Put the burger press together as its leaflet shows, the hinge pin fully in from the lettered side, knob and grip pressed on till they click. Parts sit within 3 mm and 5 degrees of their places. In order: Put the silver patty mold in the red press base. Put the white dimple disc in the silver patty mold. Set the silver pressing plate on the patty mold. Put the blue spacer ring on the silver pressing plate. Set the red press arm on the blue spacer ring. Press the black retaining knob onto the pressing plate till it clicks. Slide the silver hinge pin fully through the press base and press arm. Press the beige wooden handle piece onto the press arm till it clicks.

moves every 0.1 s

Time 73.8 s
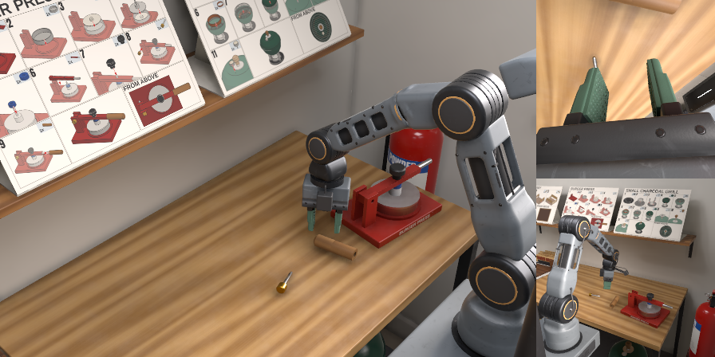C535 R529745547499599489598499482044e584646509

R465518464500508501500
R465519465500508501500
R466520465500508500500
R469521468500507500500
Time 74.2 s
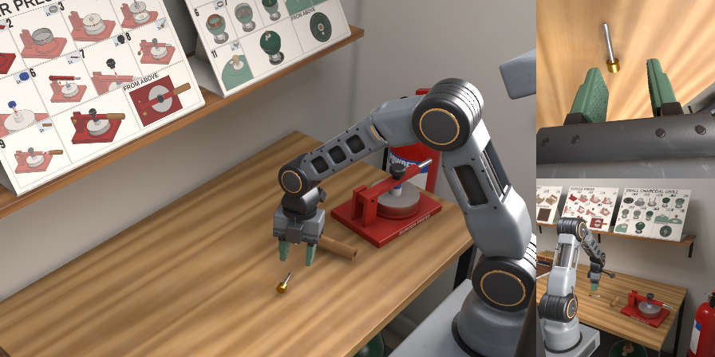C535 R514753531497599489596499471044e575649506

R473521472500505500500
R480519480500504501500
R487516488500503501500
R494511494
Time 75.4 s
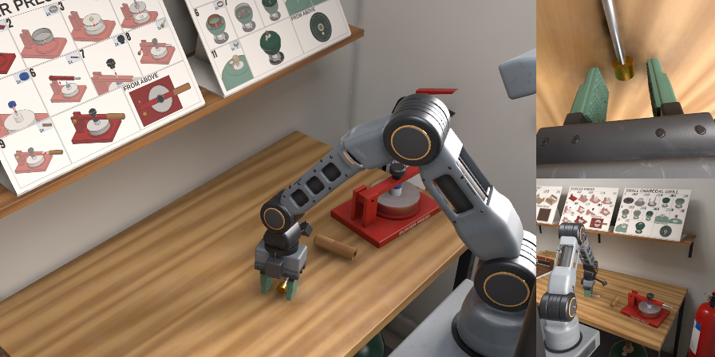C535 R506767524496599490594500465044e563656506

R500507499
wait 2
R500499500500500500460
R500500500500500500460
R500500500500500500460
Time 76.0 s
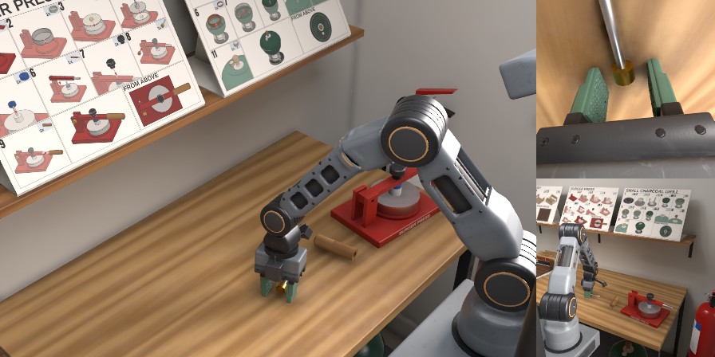C535 R506769523496599490594500465044e562657506

hold
R500500500500500500460
hold
hold
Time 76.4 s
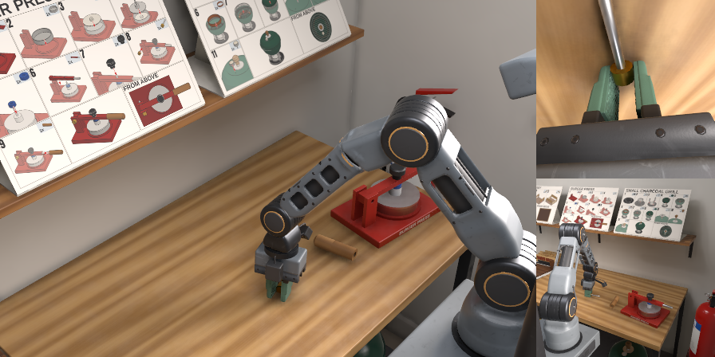C535 R506769523496599490594500465019e562657506

hold
hold
hold
R502491501500499500500
R506482503500497500500
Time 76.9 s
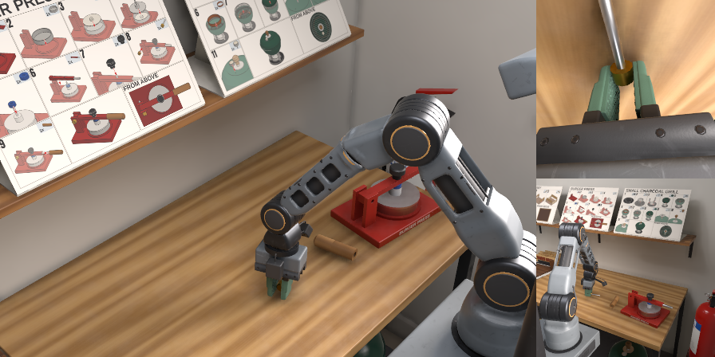C535 R507766524496599490594500466018e563656506

R518476507501493500500
R530475512502488499500
R537478515502484499500
R540483516501482499500
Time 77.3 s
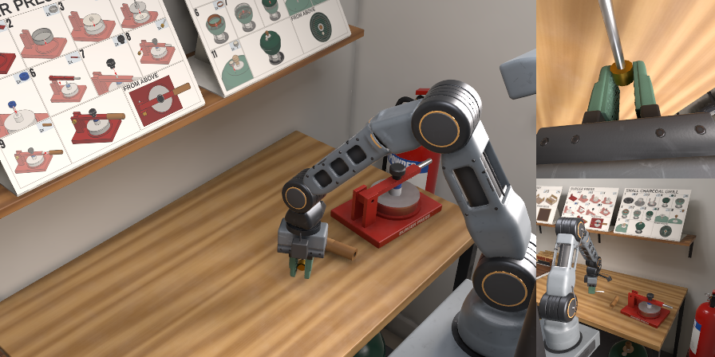C535 R520756529498600491599500485018e574649504

R541487517502482499500
R541489518502482500500
R540491518502482500500
R539493517502482500500
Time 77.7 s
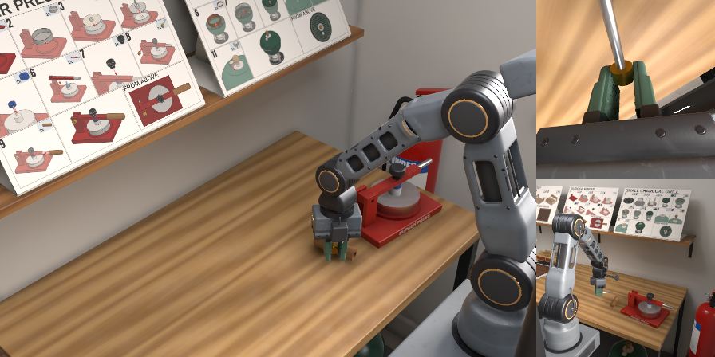C535 R538752537500600494599501512018e586644503

R538494517502482500500
R538494518502482500500
R539495519502483500500
R540496520502483500500
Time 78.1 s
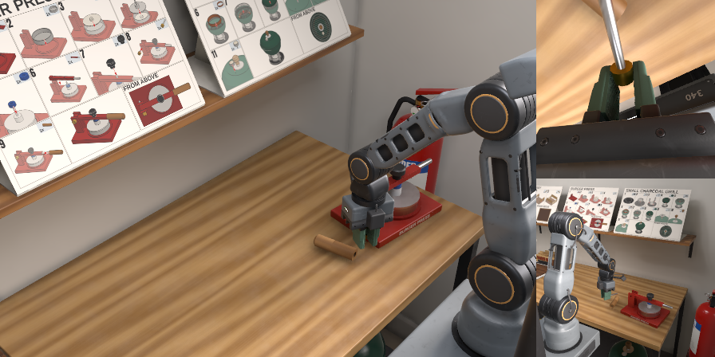C535 R554749545500600497593501537018e595641501

R541496522502482500500
R540497524502482501500
R537499524502484501500
R531501524502487500500
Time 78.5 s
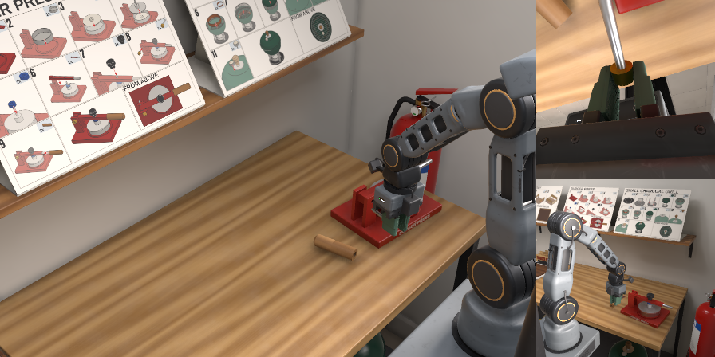C535 R571748555499600499581501559018e601640500

R519503521502491500500
R508505516501495500500
R502503509
hold
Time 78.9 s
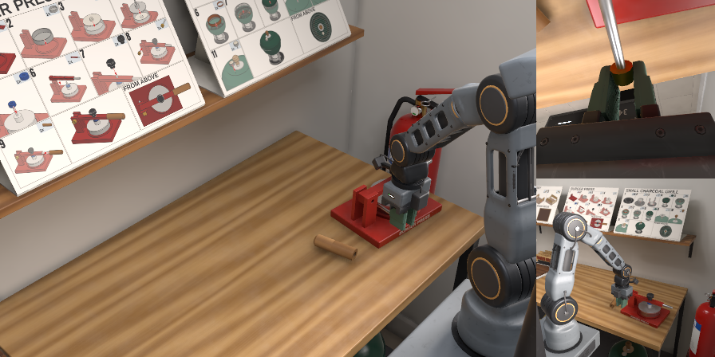C535 R575750560500600500576500564018e601641504

hold
R500500500
R500500501
R496499504
R493499507
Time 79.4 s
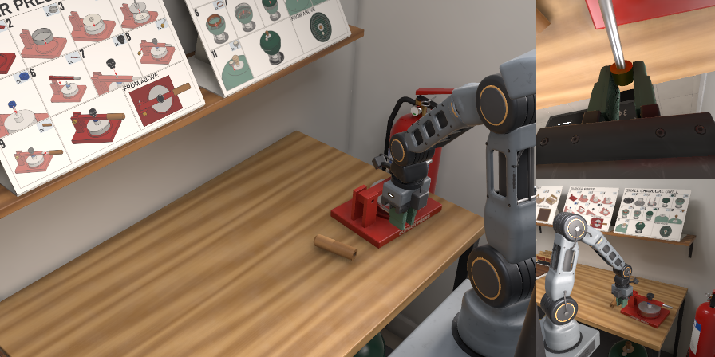C535 R574749561499600500577500564018e600641505

R493500507
R495500505
R495499505
R493499508
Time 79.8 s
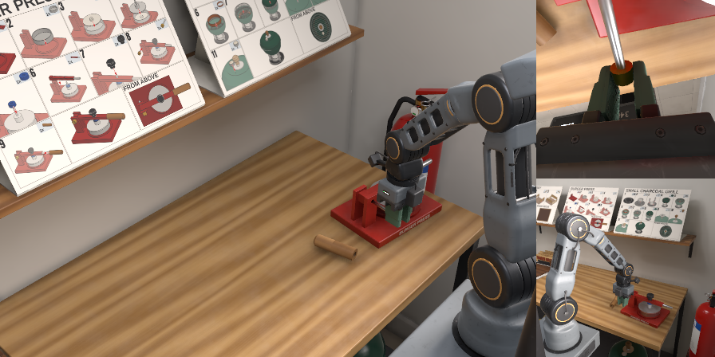C535 R572750563500600499577500564018e599642507

R492499510
R491500511
R490500513
R490499513
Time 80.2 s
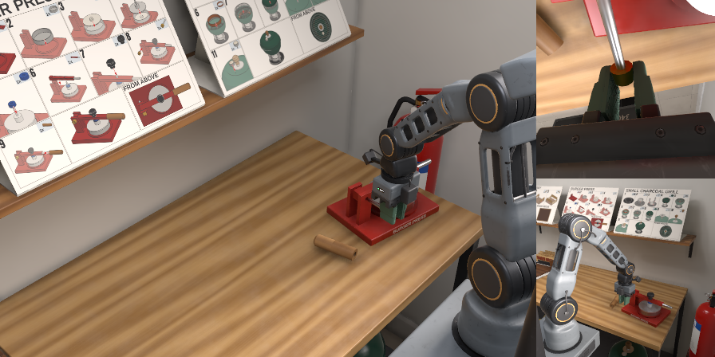C535 R569750566500600500576500565018e597643510

R490499513
R490499513
R490499514
R491499513
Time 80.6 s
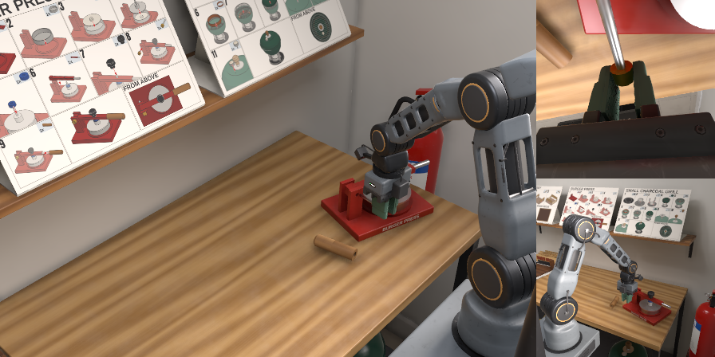C535 R566750570500600500576500565018e595644513

R493499510
R495499507
R497499506
R497500506
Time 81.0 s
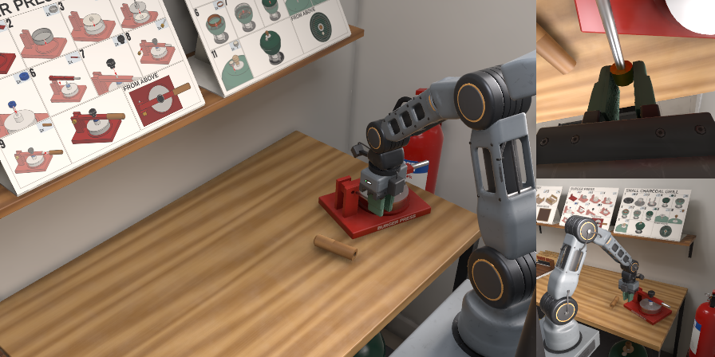C535 R564749572500600499576500565018e594645515

hold
hold
R500499501
R501499498
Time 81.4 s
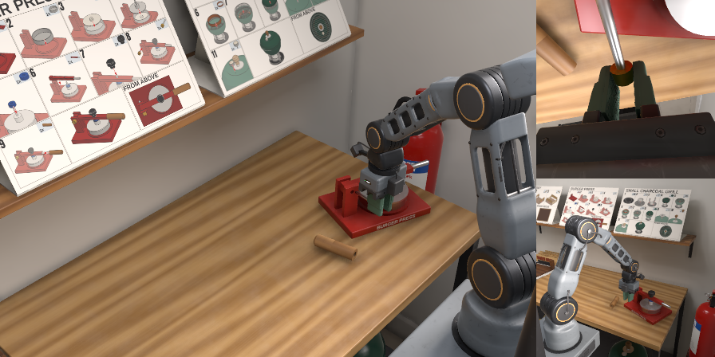C535 R564750572500600500576500565018e594645515

R498499495501504500500
R495500492500508500500
R492500492500511500500
R490499493500512500500
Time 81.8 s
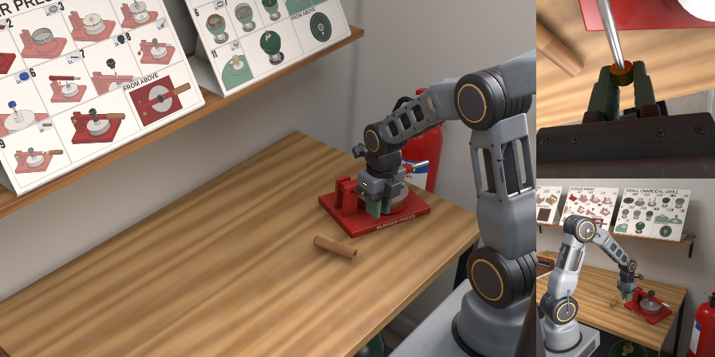C535 R562749570500600501583500556018e594645513

R490499495499511500500
R491499496499509500500
R495500498500505500500
R498500499500502500500
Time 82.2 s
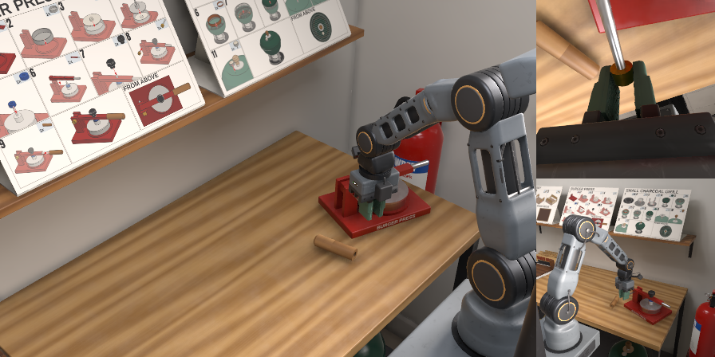C535 R558749568500600500589500545018e593645512

R500500500
hold
hold
R500499502
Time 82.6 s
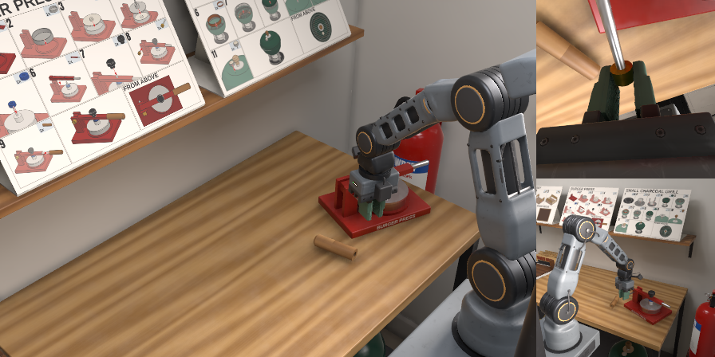C535 R558749568500600500590500544018e593645513

R499499503
R499499503
R499499503
R499500503
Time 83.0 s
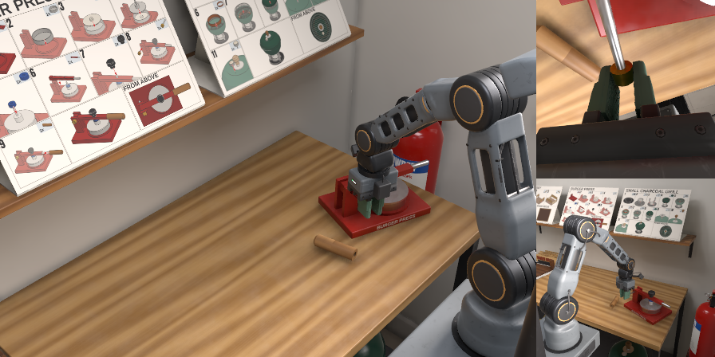C535 R558749569500600500590500544018e592645513

R499500502
R498500503
R498500504
R498501505
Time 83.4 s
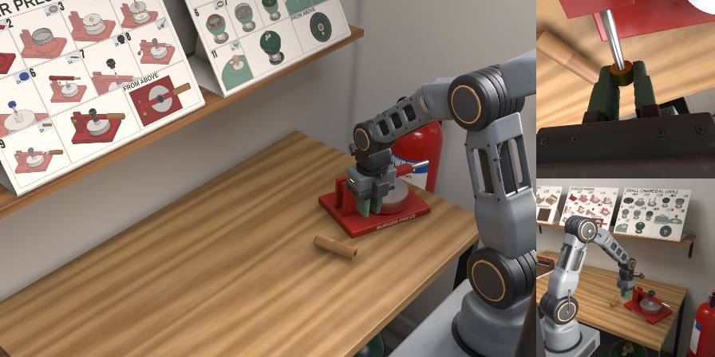C535 R557749571500600500590500544018e592646514

R498500504
R499500502
R499500502
R499500502
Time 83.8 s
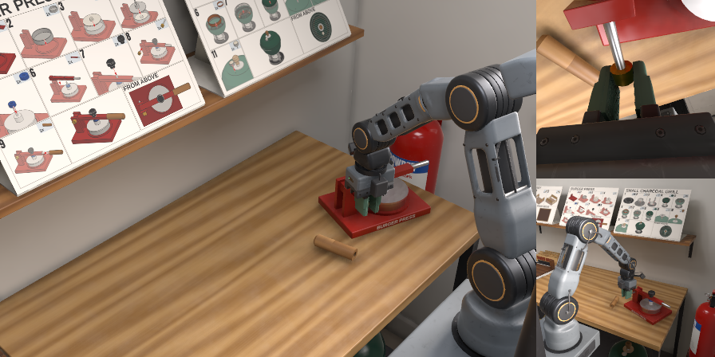C535 R556749572500600500590500544018e591646515

R499499503
R498499503
R498500504
R498500505
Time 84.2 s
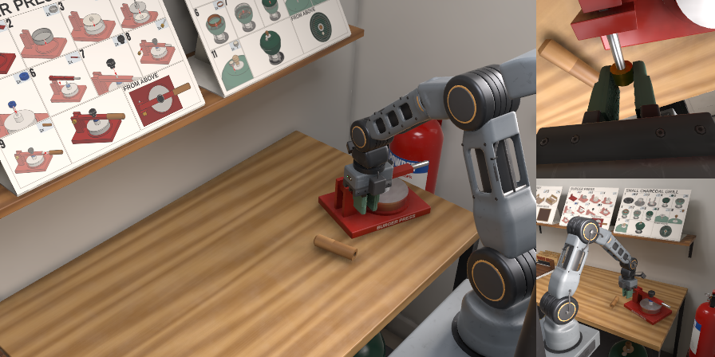C535 R556749574500600500590500544018e591647516

R498500505
R497499505
R497499505
R497500505
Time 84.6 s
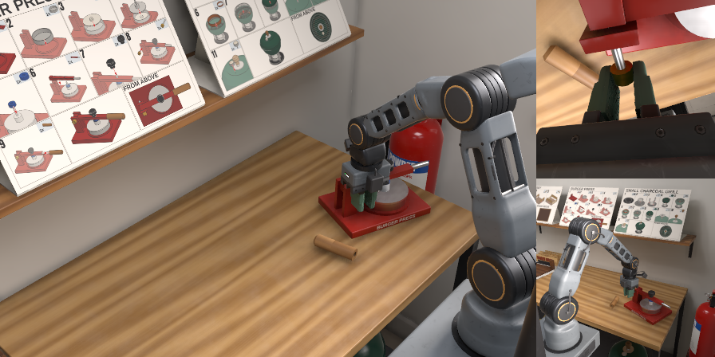C535 R554749576500600500590500544018e590648518

R498500505
R498500505
R498500505
R497499505
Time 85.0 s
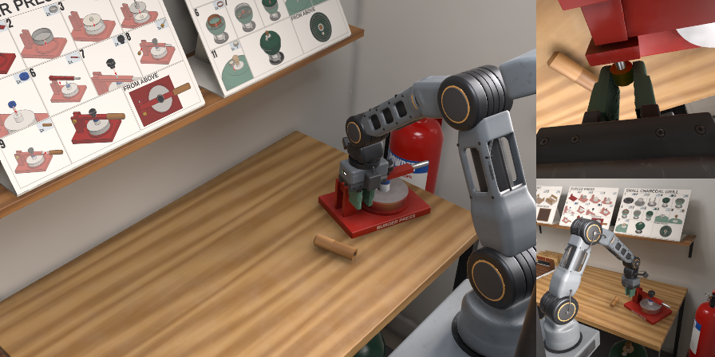C535 R553749578500600500590500544018e589648519

R497499505
R498500505
R498500505
R498500504
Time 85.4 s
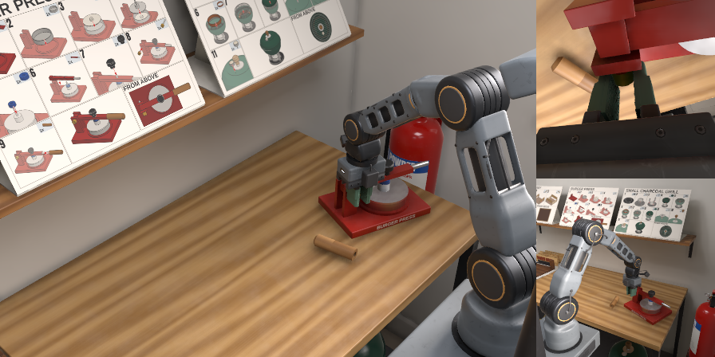C535 R552749580500600500590500544018e588649521

R498500504
R498499504
R498499503
hold
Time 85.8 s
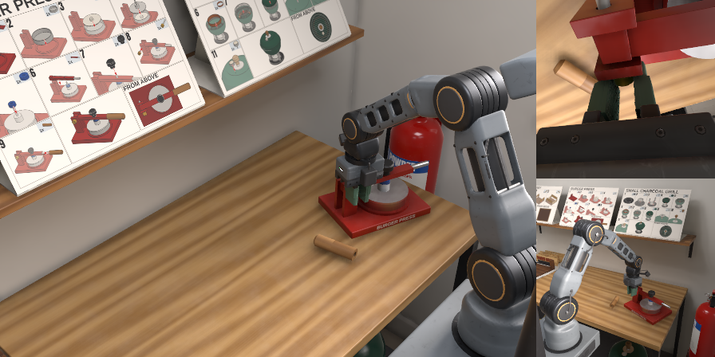C535 R552749581500600499590500544018e588650522

R500500500
hold
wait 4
R500500500500500500516
hold
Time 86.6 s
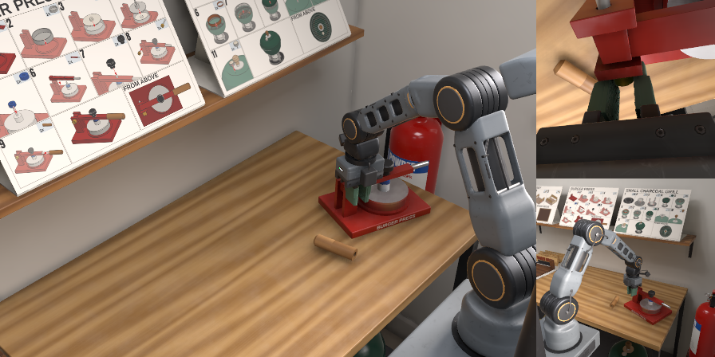C535 R552749581500600500590500544018e588650522

hold
hold
hold
R500494499
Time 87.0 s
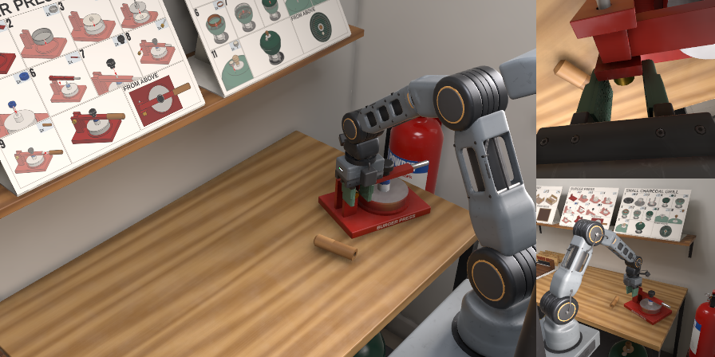C535 R552749581500600500590500544034e588650522

R500485498
R500481494500498500500
R498482489500495500514
R495490482500491500500
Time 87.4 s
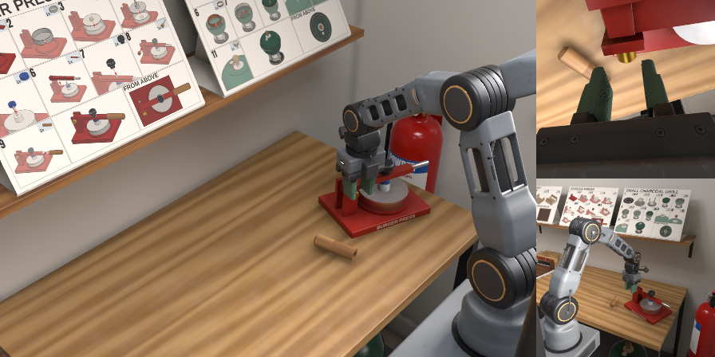C535 R551742578500600500588500547034e590647517

R491499475500487500500
R489508472500485500500
R489514473500484500500
R490518476500483500500
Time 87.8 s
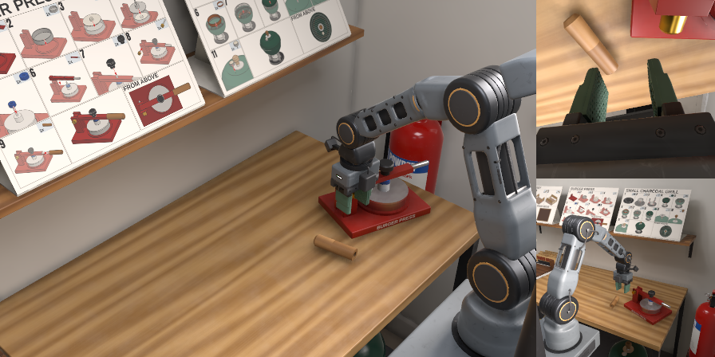C535 R548744569500600500578500563045e589645512

R490520478500483500500
R490523481500484500500
R490525484500485500500
R492522490500489501500
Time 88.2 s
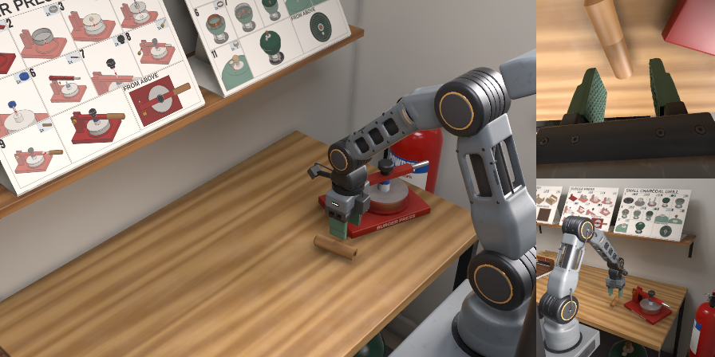C535 R543754559500600501557499582048e585647512

R495518495500494501500
R498511499500497500500
hold
hold
